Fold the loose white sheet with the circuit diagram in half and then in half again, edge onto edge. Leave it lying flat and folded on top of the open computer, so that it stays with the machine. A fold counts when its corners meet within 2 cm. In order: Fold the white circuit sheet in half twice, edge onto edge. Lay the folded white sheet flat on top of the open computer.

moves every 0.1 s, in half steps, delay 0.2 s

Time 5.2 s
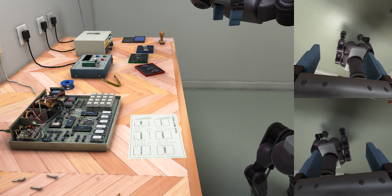C529 R574547473500600499472501596094e569533553 L600546354501600500471500596094e650521286

hold
R493504489e492498491
R481508473500502500500e480496477
R465516451500504500500e469490460
R452522434500506500500e460484447
R445528422500508500500e456478440
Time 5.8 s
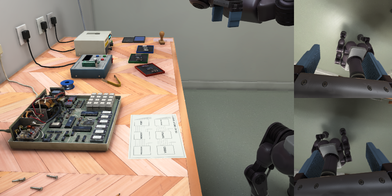C529 R570549468500600500473500596094e565533549 L600546354501600500471500596094e650521286

R441532416500508500500e455484431
R439534415499508502500e458490428
R439534415499508502500e457508423
R439538415497508501500e461520420
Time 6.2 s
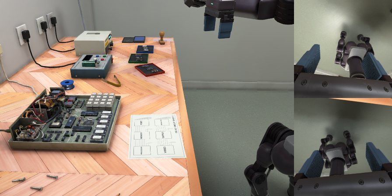C529 R559555451500600500478500598094e556530536 L600546354501600500471500596094e650521286

R440542413500508500500e463530419
R441544416500508500500e469530419
R443542416499508502500e473528420
R441546416497508501500
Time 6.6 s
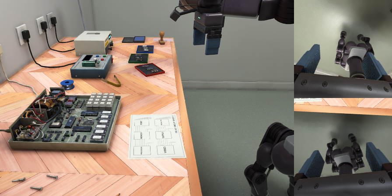C529 R547563434501600501484500599094e549534519 L600546354501600500471500596094e650521286

R441550416497508501500
R442550418499508502500
R443550421499508502500
R443552421499508502500
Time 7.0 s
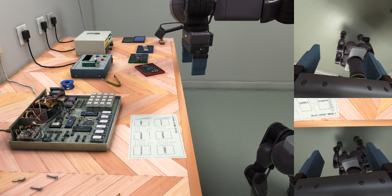C529 R535572418500600500489500599094e545540503 L600546354501600500471500596094e650521286

R443558421500508500500
R445558422500508500500
R450556427499506502500
R457548438497506501500
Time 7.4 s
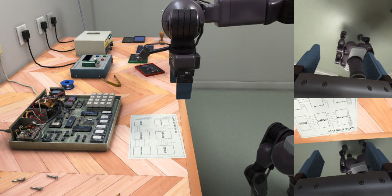C529 R524583402501600501495499600094e545545486 L600546354501600500471500596094e650521286

R465540451
R476526469497504501500
R490512486499502502500
hold
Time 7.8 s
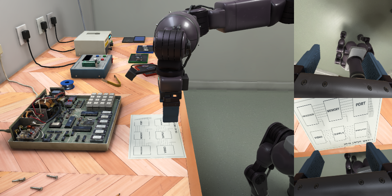C529 R517591391500600500498500600094e546548473 L600546354501600500471500596094e650521286

hold
hold
hold
R497502501
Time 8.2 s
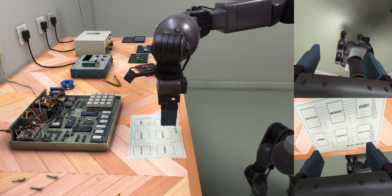C529 R516592391500600500498500600094e546548473 L600546354501600500471500596094e650521286

R485510501
R472522502
R464542501
R465556504
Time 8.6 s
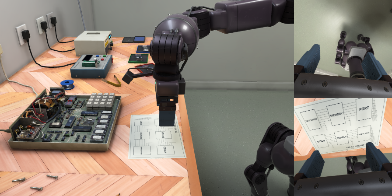C529 R514594391500600500498500600094e547549472 L600546354501600500471500596094e650521286

R476560503
R489554503
R496542501
R497532501
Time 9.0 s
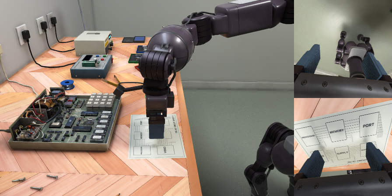C529 R508605392500600500498500600094e548554469 L600546354501600500471500596094e650521286

R501522498
R502518501
R502516501
hold
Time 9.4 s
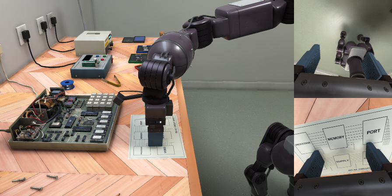C529 R508609392499600499498501600094e549556469 L600545354500600500471500596094e650521286

hold
hold
hold
R502512501502500501494
R502510501502500501490
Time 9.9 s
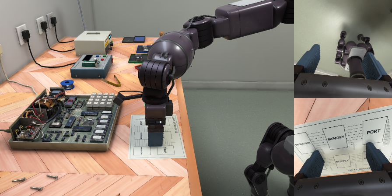C529 R508609392500600499498501600094e549556468 L600546354501600500471500596094e650521286

R500510500502500501490
R502510501502500501490
R501510503502500501494
hold
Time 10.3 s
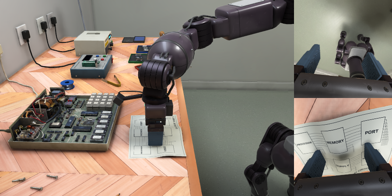C529 R508609391500600499498501600084e549556468 L600546354501600500471500596094e650521286

hold
hold
R499510502
R499510502503500499494
hold
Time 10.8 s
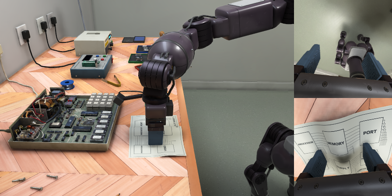C529 R508609391500600499498501600081e549556469 L600546354501600500471500596094e650521286

R501510503502500501495
hold
R499508502
hold
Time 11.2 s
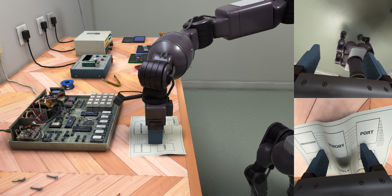C529 R508609391500600499498501600071e549556469 L600546354501600500471500596094e650521286

R499506502503500499496
R501504503
R501502503502500501496
R499500504
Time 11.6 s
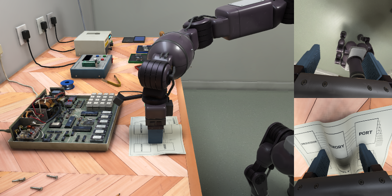C529 R508609391500600500498500600067e549556468 L600546354501600500471500596094e650521286

R499498502500500500496
R500496500
R500496500500500500496
R500496500
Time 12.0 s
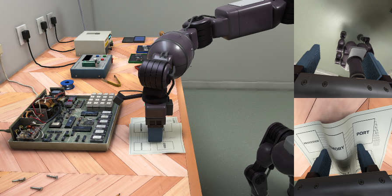C529 R508608392500600500498500600059e548555469 L600545354500600500471500596094e650521286

R500496500500500500494
R500496500
R500494500500500500494
R500492500
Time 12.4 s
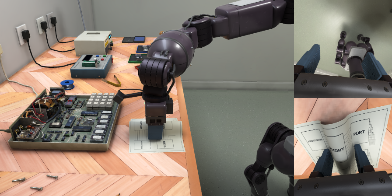C529 R508607392500600500498500600049e548555469 L600545354500600500471500596094e650521286

R500488500500500500492
R500484500
R500478500500500500490
R500472500
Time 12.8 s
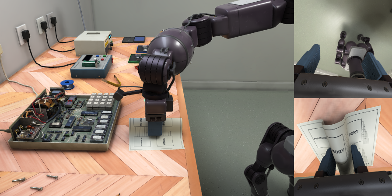C529 R508604392500600500498500600035e548553469 L600546354500600500471500596094e650521286

R500466500501500498490
R500464500501500498490
R500462500500500500492
R500466500500502500492
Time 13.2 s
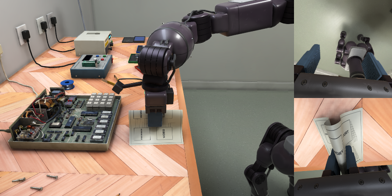C529 R508598392500600500498500600015e547550469 L600546354500600500471500596094e650521286

R500472500500502500492
R500482500
R500486500
R500492500500498500495
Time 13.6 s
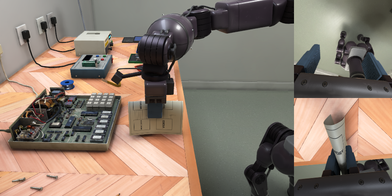C529 R508592392500600500499500600005e547547470 L600546354501600500471500596094e650521286

hold
hold
hold
hold
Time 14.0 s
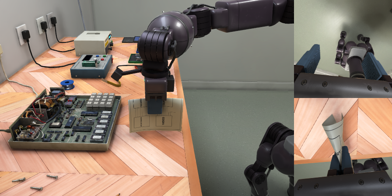C529 R508590392500600500498500600002e547546470 L600546354501600500471500596094e650521286

hold
R499502502489502501500
R497504503477502501500
R496508507462502500500
R494508504454502500500
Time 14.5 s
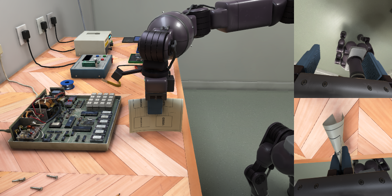C529 R508591392499600493499507600002e546548474 L600546354501600500471500596094e650521286

R494512506448504500500
R494514504445504501500
R496520505443504501500
R499520504443504501500
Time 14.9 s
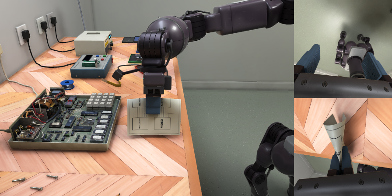C529 R507593393498591459501541591002e546557490 L600546354501600500471500596094e650521286

R498524506443504501500
R499526504443502501500
R499526502449502501500
R499524502458504501528
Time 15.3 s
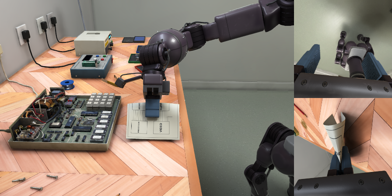C529 R506597394497569427503573569002e552572503 L600546354501600500471500596094e650521286

R500516500474502502500
hold
hold
hold
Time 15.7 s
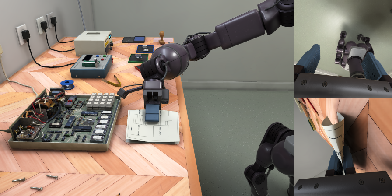C529 R506600394495553415503585553021e556581506 L600546354500600500471500596094e650521286

hold
R499500502501500498530
R499496502
R500492506
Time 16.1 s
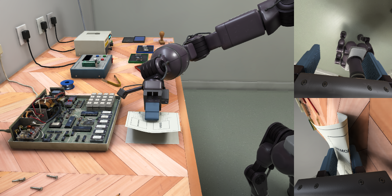C529 R506601394495553415503585553044e556581506 L600546354501600500471500596094e650521286

R502488513
R501488521502500501500
R502492539508500501500
R502496553515500499500
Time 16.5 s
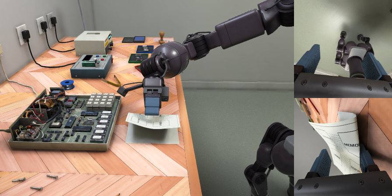C529 R506598397495553416503585553060e556580509 L600546354501600500471500596094e650521286

R503498568523500499500
R505498571530502497500
R503494558528516492500
R499490535522530484500
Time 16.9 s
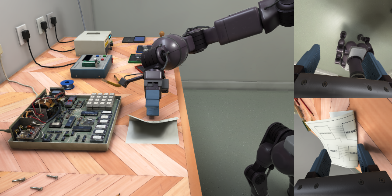C529 R507598409495565425504576565060e556573518 L600546354501600500471500596094e650521286

R498488520519542481500
R497484516519546479503
R497482510519550479500
R496482505520550477510
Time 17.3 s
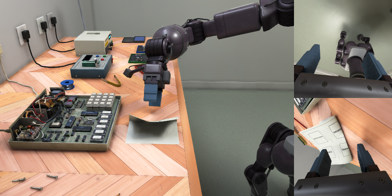C529 R507596415486577437531563571060e554566521 L600546354501600500471500596094e650521286

R499484497520550477500
R498484493520550477518
R499486489520550477500
R499488485520550477508
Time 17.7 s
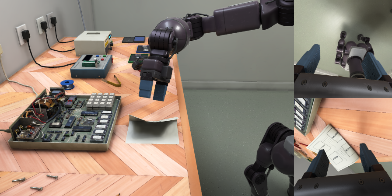C529 R506592415481587455563546562078e551561515 L600546354501600500471500596094e650521286

R499496483520550477500
R500498481519550479508
R500504481519548479500
R500508479519548479500
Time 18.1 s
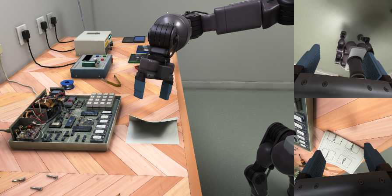C529 R506591412483595474588527540094e547557504 L600546354501600500471500596094e650521286

R502518480520550477500
R502524480520548477500
R503530484519542481500
R502530488515536486500
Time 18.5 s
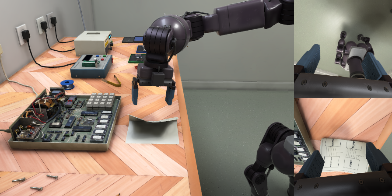C529 R507594408493599492599508510094e546556490 L600546354501600500471500596094e650521286

R502538494509522490500
R501542498
R500544500
R500540500
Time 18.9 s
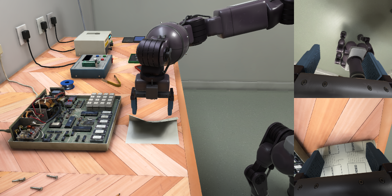C529 R507601406500600501600500494094e547559483 L600546354501600500471500596094e650521286

R500536500
R500532500
R500520500
hold
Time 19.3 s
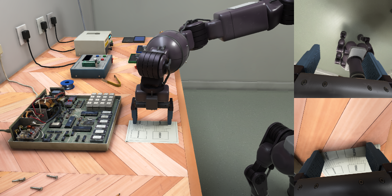C529 R507609406500600500600500494094e548562483 L600546354501600500471500596094e650521286

R500496500
R500480500
R499456491
R499436479
